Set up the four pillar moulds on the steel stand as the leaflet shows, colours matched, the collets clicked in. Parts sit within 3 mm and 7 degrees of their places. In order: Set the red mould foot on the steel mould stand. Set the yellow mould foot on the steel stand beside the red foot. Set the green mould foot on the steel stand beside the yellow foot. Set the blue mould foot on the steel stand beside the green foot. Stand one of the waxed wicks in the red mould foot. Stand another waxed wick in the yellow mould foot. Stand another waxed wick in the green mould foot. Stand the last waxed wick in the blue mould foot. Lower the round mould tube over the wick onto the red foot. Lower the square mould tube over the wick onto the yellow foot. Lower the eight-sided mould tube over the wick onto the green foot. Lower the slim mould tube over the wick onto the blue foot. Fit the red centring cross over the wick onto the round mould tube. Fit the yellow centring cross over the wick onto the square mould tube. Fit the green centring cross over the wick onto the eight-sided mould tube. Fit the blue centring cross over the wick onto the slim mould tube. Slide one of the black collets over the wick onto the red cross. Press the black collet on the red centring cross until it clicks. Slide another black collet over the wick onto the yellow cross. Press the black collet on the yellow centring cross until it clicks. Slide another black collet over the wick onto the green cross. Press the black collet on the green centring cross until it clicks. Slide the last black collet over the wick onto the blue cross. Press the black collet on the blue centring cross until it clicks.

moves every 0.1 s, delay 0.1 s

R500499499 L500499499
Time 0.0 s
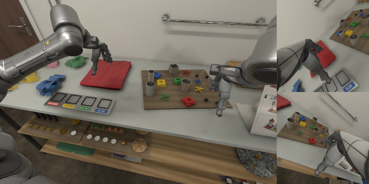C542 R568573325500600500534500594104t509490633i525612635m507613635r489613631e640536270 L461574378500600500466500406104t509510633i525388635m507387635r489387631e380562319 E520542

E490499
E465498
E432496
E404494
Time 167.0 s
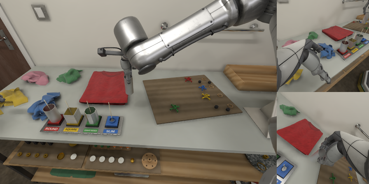C540 R489573363499600502492498600031t514525634i525572635m506573635r488547560e578496330 L347594336548587485470500405104t509510633i525388635m507387635r489387631e354572246 E485540

R466488467500499500500t499511498e462484497
R470491470t499511498
R479496478t499511498
R488500487t499512498
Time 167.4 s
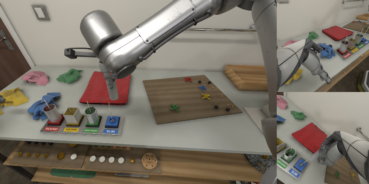C540 R474568349499600502491498600031t514525634i525572635m506573635r488547560e563490329 L347594336548587485470500405104t509510633i525388635m507387635r489387631e355572246 E485540

R496501494t499512498m500495499
R500500498t499512497
R501499499500499500500t499512497
R501499499t498511497
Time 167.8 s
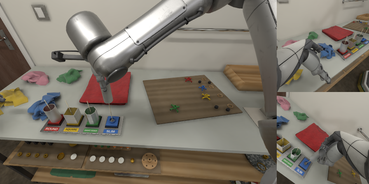C540 R471569346499600502491498600031t514525634i525572635m506573636r488547560e559490328 L347594336548587485470500405104t509510633i525388635m507387635r489387631e355572246 E485540

Rt498511497
R502501499t498511497
R502507499500500501500t498511497
R503516500t498511498
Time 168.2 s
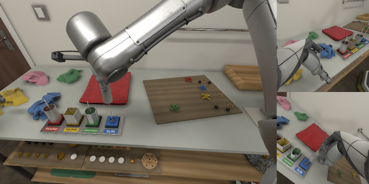C540 R471569346500600502491498600031t514525634i525572635m506573636r488547560e559490329 L347594336548587486470500405104t509510633i525388635m507387635r489387631e355572246 E485540

R503530500t498511498
R502541499t498511498e488524514
R501548499t498511498e486528515
R501548499t498511498e485531515
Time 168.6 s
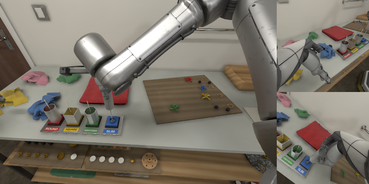C540 R471581346499600502491498600031t514525634i525572635m506573636r488547560e557497333 L347594336548587486470500404104t509510633i525388635m507387635r489387631e354572246 E485540

R502539499t497511497
R502529499t497511497
R501519499t497511497
R501512499t497511498
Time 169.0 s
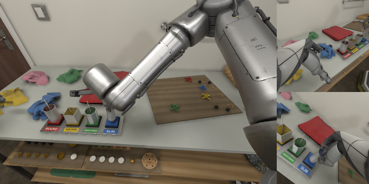C540 R471598346499600502491498600031t514525634i525572635m506573636r488547560e552508338 L347594336548587485470500405104t509510633i525388635m507387635r489387631e355572246 E485540

R502508499t497511498
R502507499t497511498
R501504499t497511498
Rt497511497
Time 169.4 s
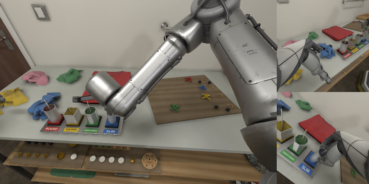C540 R471603346499600502491498600031t514525634i525572635m506573636r488547560e551512340 L347594336548587486470500404104t509510633i525388635m507387635r489387631e354572246 E485540

Rt497511498
Rt497511498
Rt497508499i500496499m500496499
Rt499503500i500499500m500499500
Rt500500499i500501500m500501500
Rt500500499
Rt500499500i500501500m500501500
Rt500499500i500501500m500501500
Rt499497500i500503500m500503500
Rt499494500i500508500m500508500r500499503
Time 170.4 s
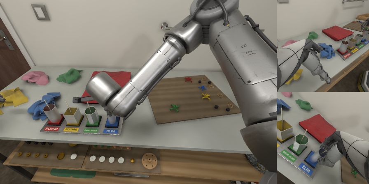C540 R471603346499600502491498600035t514523634i526574636m506575636r488547560e551512340 L347594336548587485470500405104t509510633i525388635m507387635r489387631e355572246 E485540

Rt499493500i500509500m500509500r501497507
Rt499496500r501497507
Rt500499500r500498507
hold
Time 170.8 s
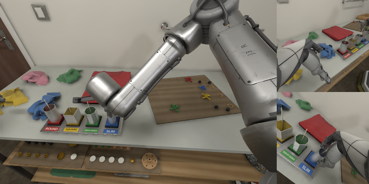C540 R471603346499600502491498600051t513517634i526583636m506584636r489544566e551512340 L347594336548587485470500405104t509510633i525388635m507387635r489387631e355572246 E485540

R501498500m500500499r500500503
R501493500
R501486499
R502475499e504482493
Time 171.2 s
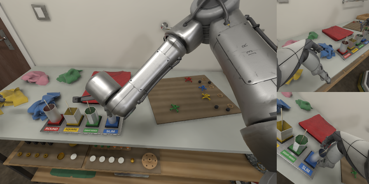C540 R471602346499600502491498600051t513517634i526584636m506584635r489544571e551511340 L347594336548587485470500404104t509510633i525388635m507387635r489387631e355572246 E485540

R502467499e506476490
R501466499e506478490
R501470499e506483492
R501479500e503488494
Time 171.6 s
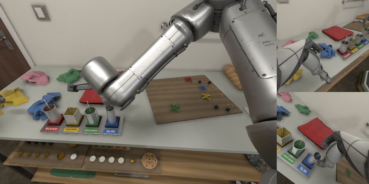C540 R471590346499600502491498600051t513517634i526584636m506584635r489544571e554502336 L347594336548587485470500405104t509510633i525388635m507387635r489387631e354572246 E485540

R501488500
R501494499
R501498499
hold
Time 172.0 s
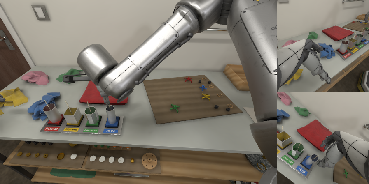C540 R471584346499600502490498600051t513517634i526584636m506584635r489544571e556498334 L347594336548587485470500405104t509510633i525388635m507387635r489387631e354572246 E485540

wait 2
Rt500498501i499504501m500495498
Rt498489502i496514502m499481488
Rt497480501i494522500m499468469
Rt497478498i494522497m500470453
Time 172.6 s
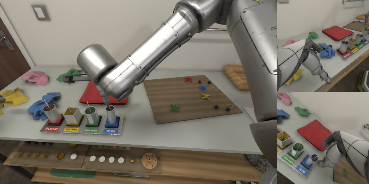C540 R471584346499600502491498600054t512513635i524590637m506576631r489544571e556498334 L347594336548587485470500405104t509510633i525388635m507387635r489387631e354572246 E485540

Rt497484497i494514497m501484461
Rm501495482
Rm501499494
Rm500500497
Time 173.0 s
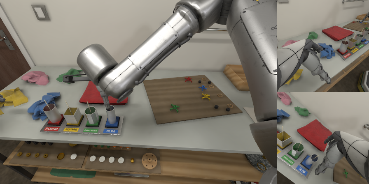C540 R471584346499600502491498600073t509491633i517612634m506547583r489544571e556498334 L347594336548587485470500404104t509510633i525388635m507387635r489387631e354572246 E485540

hold
hold
hold
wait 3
R508501504t501507501i500492501
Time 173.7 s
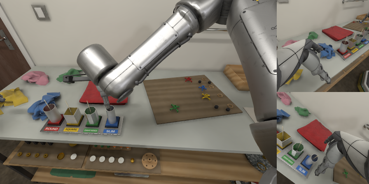C540 R471584346499600502491498600074t509490633i516612634m506547581r489544571e556498334 L347594336548587485470500405104t509510633i525388635m507387635r489387631e354572246 E485540

R517503511500501500500t501510501i500489501
R529505520500502501500t502512501i500488501
R537507526501502501500t502511500i500490500e536510502
R543509530501503501500t502510500i500490500e539511500
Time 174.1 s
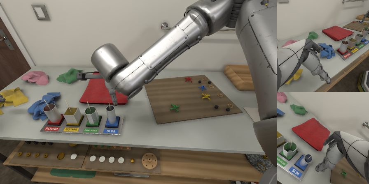C540 R479586352498600502492498600056t510501634i516600635m506547581r489544571e563501335 L347594336548587486470500404104t509510633i525388635m507387635r489387631e355572246 E485540

R545510532501504500500t502510500i500489500e541513499
R546510533501504500500t502510500i500489500e541514497
R546510534501504501500t502510500i500495500e539514495
R547510533501505501500t501503500i500495500e537514494
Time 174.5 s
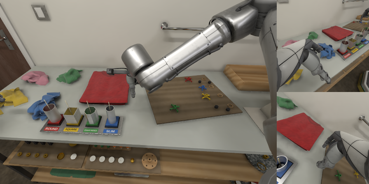C540 R498591366498600503498497600036t513514634i516586635m506547581r489544571e581505334 L347594336548587486470500404104t509510633i525388635m507387635r489387631e354572246 E485540

R547510533501505501500t500502500e533512492
R546510533501506501500t500501500
R546510533501506500500
R546510533501505500500i500497500
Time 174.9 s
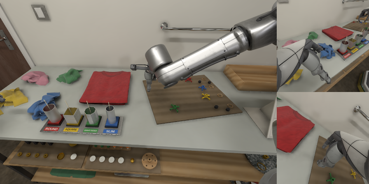C540 R518596381497600504506496600031t513517634i516583636m506547580r489544571e596510330 L347594336548587486470500404104t509510633i525388635m507387635r489387631e354572246 E485540

R546510532501505501500t500505499i500493499m500500498r500500499e522511492
R546510532501506501500t500501500i499500500m501500500r500500501e518510493
R546510533501506501500i500502500e515510494
R546510533501506501500m500500501r500500501e513511495
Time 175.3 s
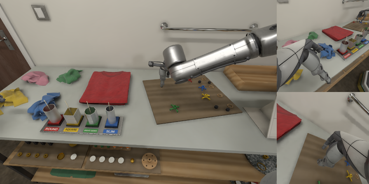C540 R537600396496600504514496599028t514520634i516580635m507547580r489544571e607515326 L347594336548587486470500404104t509510633i525388635m507387635r489387631e354572246 E485540

R545509533502505501500e510511497
R546510533502505501500e507511499
R546510533501505500500e504511501
R546510533501505500500e502511502
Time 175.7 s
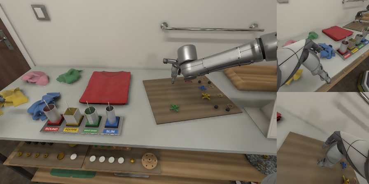C540 R557605411496600506521495598030t513519634i516582635m507547580r489544572e612519324 L347594336548587486470500404104t509510633i525388635m507387635r489387631e354572246 E485540

R545509533502505501500e500512504
R545509532502505501500e497512506
R544509532501504500500
R542509531501503500500
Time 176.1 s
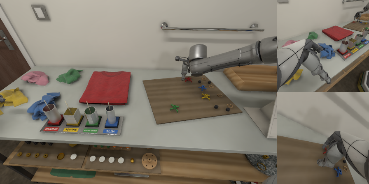C540 R576609425495600507528495596030t513519634i516582635m507547580r489544572e613523324 L347594336548587486470500404104t509510633i525388635m507387635r489387631e354572246 E485540

R538508529501503500500
R529506521
R518504513501501500500
R508501506
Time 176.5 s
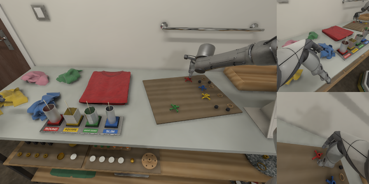C540 R591613436495600507531495595030t513519634i516582635m507547580r489544572e610529328 L347594336548587485470500404104t509510633i525388635m507387635r489387631e354572246 E485540

hold
hold
hold
hold
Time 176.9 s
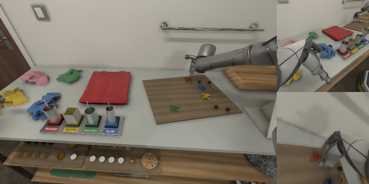C540 R592613437495600508531494595030t513519634i516582635m507547580r489544572e609530328 L347594336548587486470500404104t509510633i525388635m507387635r489387631e354572246 E485540

hold
R499499499
hold
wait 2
R500508498t501504500i500497500
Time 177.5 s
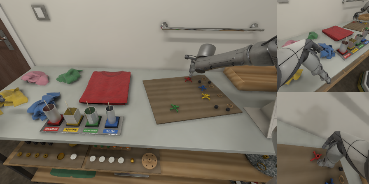C540 R592613437495600508531494595030t513519634i516582635m507547580r489544572e609530329 L347594336548587485470500405104t509510633i525388635m507387635r489387631e354572246 E485540

R500517498501501500500t501507500i500493500e494510506
R500520499t502510500i500490500
R500517499t502511500i500489500
R501510498t501510500i500489500
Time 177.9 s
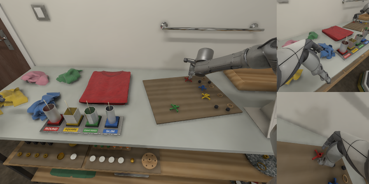C540 R592619437495600508532494594020t514525634i517576635m507547580r489544572e608533330 L347594336548587485470500404104t509510633i525388635m507387635r489387631e354572246 E485540

Rt502509500i501489500
Rt501507500i500495500
R500499499t500500501i500498500
Rt500502499i501495498m500500499r500500499
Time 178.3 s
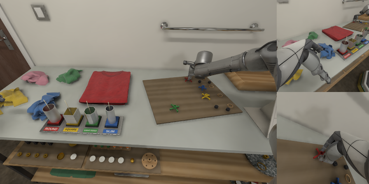C540 R592622437495600509532493594005t516535634i517565636m507547580r489544572e608535330 L347594336548587486470500405104t509510633i525388635m507387635r489387631e354572246 E485540

Rt500505498i501491497m500500497r500500497
Rm500500496
Rt501509497r500500497
R500498499t501509498m500500497r500500497
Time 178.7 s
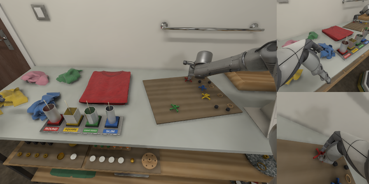C540 R592622437495600508532494594005t516534634i517563635m507547578r489544569e608535330 L347594336548587485470500404104t509510633i525388635m507387635r489387631e354572246 E485540

R500492499t501508498m500500497r500500497
R499485498t500507498i501493498m500500497r500500497
R491481494500499500500m500500497r500501497
R480479489500498500500
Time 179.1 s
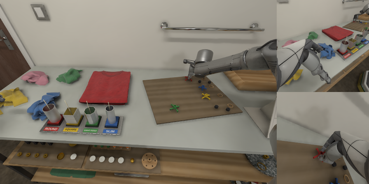C540 R591619437495600509532493594004t516535634i517563635m507547574r489544566e609533329 L347594336548587485470500405104t509510633i525388635m507387635r489387631e354572246 E485540

R467480483500497500500t501508498m500500497r500501498e499485498
R457482479500496500500e497485499
R452485477499495500500e495487500
R451487476499495500500e493490502
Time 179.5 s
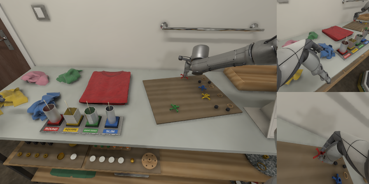C540 R578611431495599509528493596004t516535634i517563635m507547571r489545563e610527327 L347594336548587485470500405104t509510633i525388635m507387635r489387631e354572246 E485540

R450489476500494500500e491492504
R449490476500493500500e489492505
R450491476499493501500e486493507
R450491476499493501500e485493507
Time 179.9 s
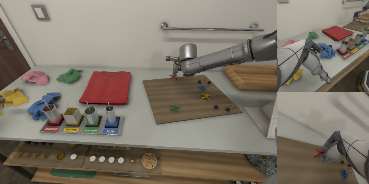C540 R557606421495599509520493598004t516535634i517564635m507547570r489545563e608522328 L347594336548587485470500405104t509510633i525388635m507387635r489387631e354572246 E485540

R451491476499493500500
R450491476500492500500
R450491476500492501500e479495510
R451491476499492501500e477493510
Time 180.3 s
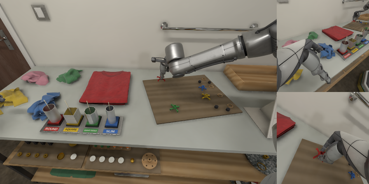C540 R535602411494600508509493599004t516535634i517564635m507547570r489545563e602519330 L347594336548587485470500405104t509510633i525388635m507387635r489387631e354572246 E485540

R451491476499492500500e475494510
R451492476500492500500e475496510
R451491476500491501500e473496510
R451491476499491501500e472494509
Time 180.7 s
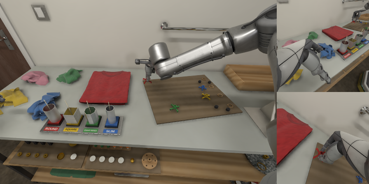C540 R513599401493600507498493600004t516535634i517564635m507547570r489545563e592516334 L347594336548587485470500405104t509510633i525388635m507387635r489387631e354572246 E485540

R451491477500492500500e468495509
R450490476500491500500e466497509
R451491476500491501500e466496507
R451490476500492501500e465495506
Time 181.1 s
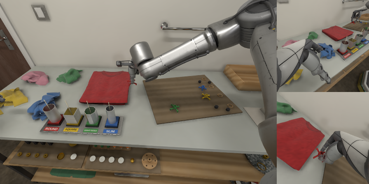C540 R491595391492600505485494599004t516535634i517564635m507547570r489545563e580514338 L347594336548587485470500405104t509510633i525388635m507387635r489387631e354572246 E485540

R452491476500492500500e463496505
R452491476500492500500e462497504
R451491476500491501500e461497502
R451491477500492501500
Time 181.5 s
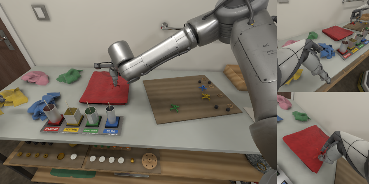C540 R470592381492600504473493596004t516535634i517564635m507547570r489545563e565511339 L347594336548587485470500405104t509510633i525388635m507387635r489387631e354572246 E485540

R451490476500492501500
R451490476500493501500e458499497
R451491476500493501500e456497494
R451491476500493500500
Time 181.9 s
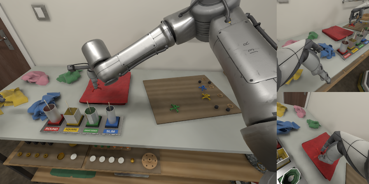C540 R448588371491600503462494592004t516535634i517564635m507547570r489545563e548510339 L347594336548587485470500405104t509510633i525388635m507387635r489387631e354572246 E485540

R452491476500493500500
R452491476501494501500
R452492476501495501500e456504487
R452493476500495501500e455503484
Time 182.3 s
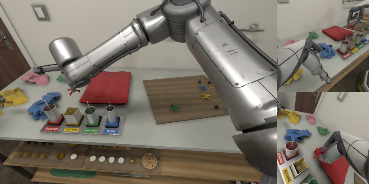C540 R426585361491600502453494588004t516535634i517564635m507547570r489545563e530510335 L347594336548587485470500405104t509510633i525388635m507387635r489387631e355572246 E485540

R454494477500495501500
R459497480500496501500
R471500486
R483503491501499501500
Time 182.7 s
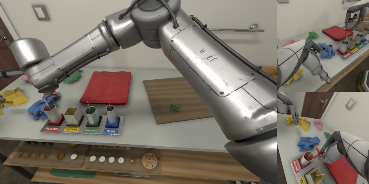C540 R406583351491600501447494584004t516535634i517564635m507547570r489545563e513511328 L347594336548587485470500405104t509510633i525388635m507387635r489387631e355572246 E485540

R493502495
hold
hold
hold
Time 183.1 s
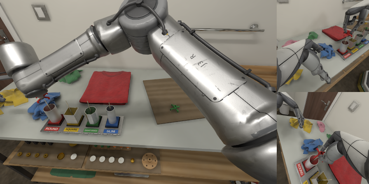C540 R401584349490599502446493584004t516535634i517564635m507547570r489545563e508513326 L347594336548587485470500405104t509510633i525388635m507387635r489387631e355572246 E485540

hold
hold
R503498500
hold
hold
